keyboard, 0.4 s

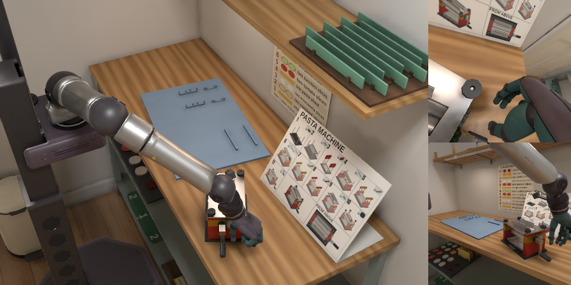R 69 1207 962, -25 97 3, 97 25 -8, 30, tips 15 24 125, 24 69 126, 6 69 125, -10 41 65, -21 39 58. Base. Camera 1290, -1 65 76, 100 1 0

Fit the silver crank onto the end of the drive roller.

> r14 s2 ring 0 0 1 little 0 0 1
